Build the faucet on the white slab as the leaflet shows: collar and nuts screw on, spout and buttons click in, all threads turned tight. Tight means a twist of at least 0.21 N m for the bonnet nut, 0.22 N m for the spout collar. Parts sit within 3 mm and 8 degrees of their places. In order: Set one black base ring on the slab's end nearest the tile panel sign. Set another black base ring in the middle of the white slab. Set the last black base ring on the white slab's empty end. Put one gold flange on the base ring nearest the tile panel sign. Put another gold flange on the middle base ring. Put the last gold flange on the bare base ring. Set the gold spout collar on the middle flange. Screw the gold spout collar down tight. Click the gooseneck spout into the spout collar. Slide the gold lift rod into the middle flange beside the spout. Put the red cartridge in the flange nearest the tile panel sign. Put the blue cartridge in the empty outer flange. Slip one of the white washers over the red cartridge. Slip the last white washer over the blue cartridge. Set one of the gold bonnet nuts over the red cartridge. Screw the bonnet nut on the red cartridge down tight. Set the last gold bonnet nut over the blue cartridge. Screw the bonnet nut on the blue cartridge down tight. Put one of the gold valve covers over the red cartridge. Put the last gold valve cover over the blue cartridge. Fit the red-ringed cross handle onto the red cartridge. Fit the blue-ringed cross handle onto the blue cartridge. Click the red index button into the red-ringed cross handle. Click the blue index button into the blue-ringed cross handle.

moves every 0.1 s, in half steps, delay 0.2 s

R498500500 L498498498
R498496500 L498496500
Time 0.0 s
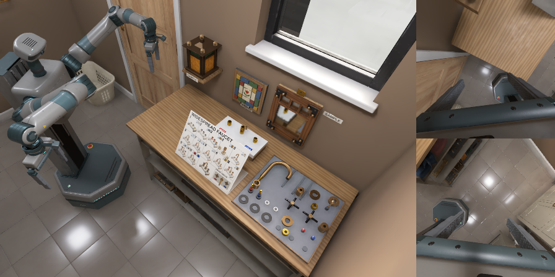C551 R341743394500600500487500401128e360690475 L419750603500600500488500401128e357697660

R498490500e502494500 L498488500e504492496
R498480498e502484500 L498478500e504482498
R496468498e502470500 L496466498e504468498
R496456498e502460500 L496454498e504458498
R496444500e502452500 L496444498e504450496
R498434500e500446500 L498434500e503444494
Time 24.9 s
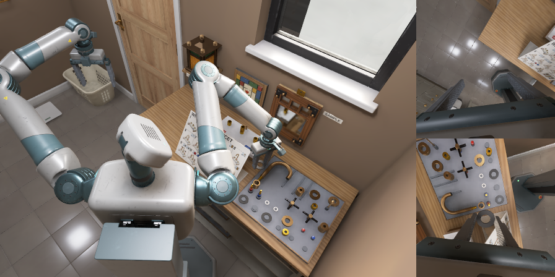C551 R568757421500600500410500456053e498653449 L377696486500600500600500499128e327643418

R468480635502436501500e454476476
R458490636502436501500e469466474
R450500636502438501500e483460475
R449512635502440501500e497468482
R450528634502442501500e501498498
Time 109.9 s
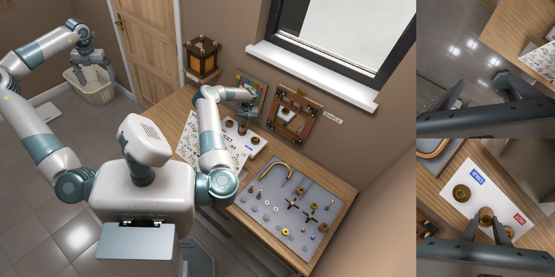C551 R559794508500600500403500522038e502689457 L377696486500600500600500499128e327642418

R501498498500648500500
R501498498500648500500
R501498498500650500500
R501498498500650500500e500516500
R502498497500650500500
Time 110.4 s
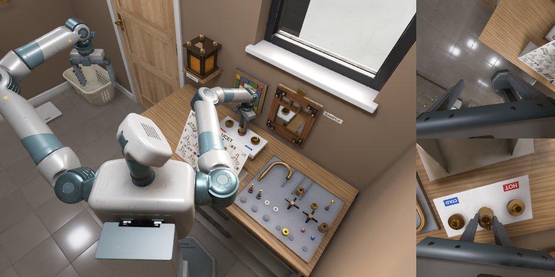C551 R559794508500600500467500594038e500692456 L377696486500600500600500499128e327642418

R501496498500648500500
R501498498500648500500
R501498498500648500500
R502498497500648500500
R502498497500648500500e504508500
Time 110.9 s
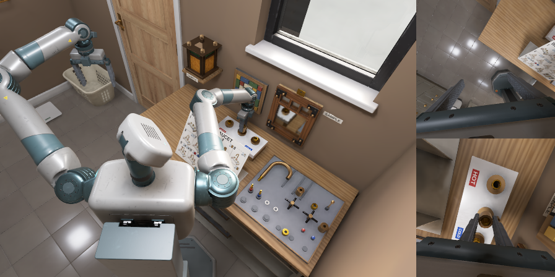C551 R559794508500600500562500578038e499695456 L377696486500600500600500499128e327642418

R501498498500650500500
R501498498502650501500
R501496498502650501500
R501496498500642500500
R501498498500604500500
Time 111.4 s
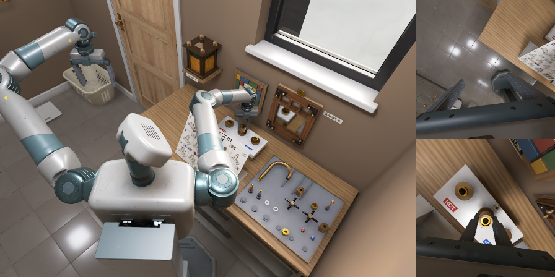C551 R559794508500600500599500488038e498696456 L377696486500600500600500499128e327642418

hold
hold
hold
hold
hold
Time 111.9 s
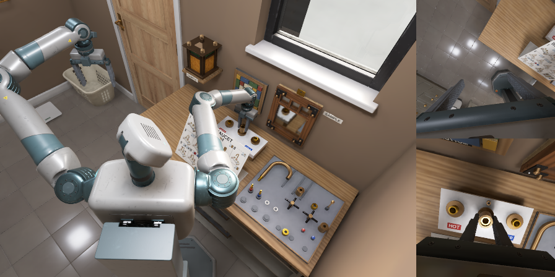C551 R559794508500600500578500438038e498698456 L377696486500600500600500499128e327642418

R502498497500492500510
R502498497500476500508
R502498497500438500500
R502500497500400500500
R501500498500372500500
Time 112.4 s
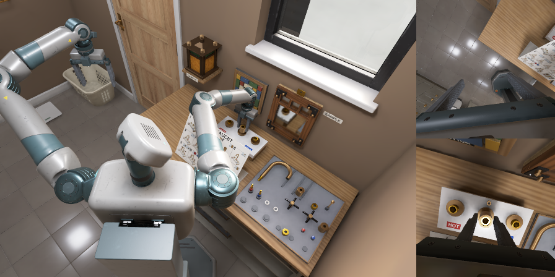C551 R560794508500600500582500443046e498698456 L377696486500600500600500499128e327642418

R501498498500358500500e514492504
R501498498500352500500
R502498497500352500500
R500498496500352500500
R502498497500352500500
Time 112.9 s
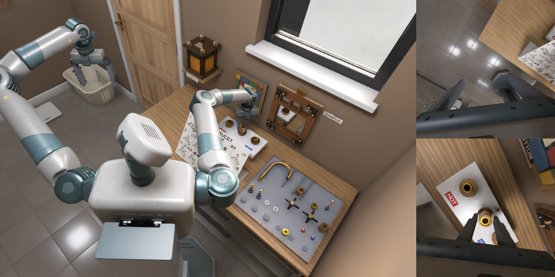C551 R559794508500600500597500526046e499696456 L377696486500600500600500499128e327642418

R501498498500350500500
R501498498500350500500
R501498498500350500500e512494503
R502498497500352500500
R502498497500352500500
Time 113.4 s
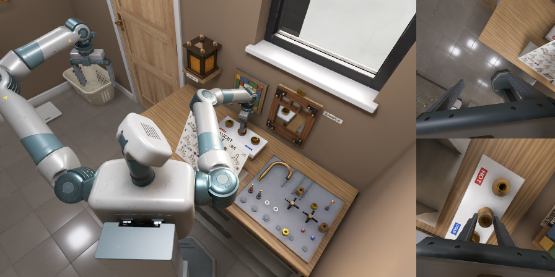C551 R559794508500600500529500596046e499695456 L377696486500600500600500499128e327642418

R502498497500352500500
R502498497500350500500e515490502 Le505502508
R501500498500350500500
R501498498500350500500
R501498498500350500500
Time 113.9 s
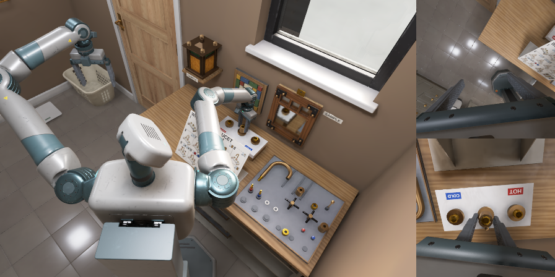C551 R560794508500600500434500575046e500692456 L377696486500600500600500499128e327642418

R501498498500352500500
R502498497500352500500
R500498496499352502500e518488502
R502498497499350502500
R502498497500350500500
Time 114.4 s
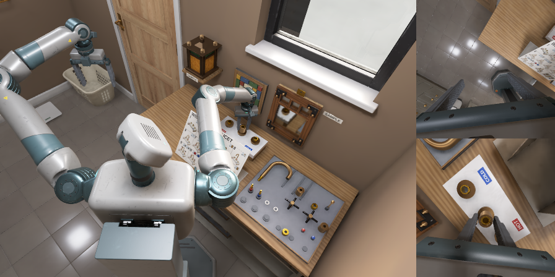C551 R559794508500600500401500484046e502689457 L377696486500600500600500499128e327642418

R501498498500350500500
R499498497500352500500e522482502
R501498498500352500500
R501498498499352502500
R502498497499358502500
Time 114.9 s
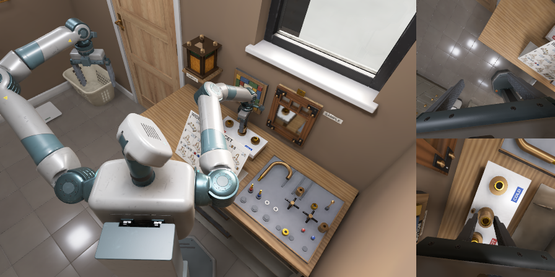C551 R559794508501600500471500404046e505684457 L377696486500600500600500499128e327643418

R501498498500396500500
R501498498500440500500
hold
R502500497500492500500
hold
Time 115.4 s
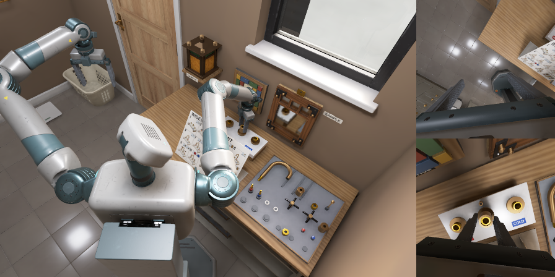C551 R560794508500600500534500406046e508681457 L377696486500600500600500499128e327643418

hold
hold
R499498497500510500460
R499498497500526500460
R499498497500564500460
R499498497500600500500
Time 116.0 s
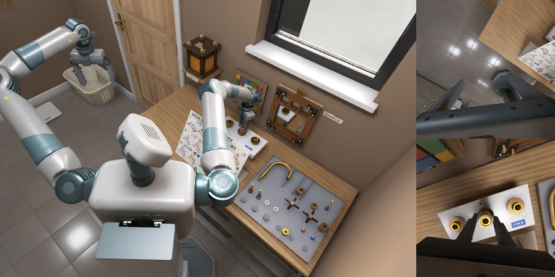C551 R560794508500600500535500406041e508681457 L377696486500600500600500499128e327643418

R499498497500628500500
R501498498500642500500
R501498498500648500500
R501498498500648500500
R501498498500648500500
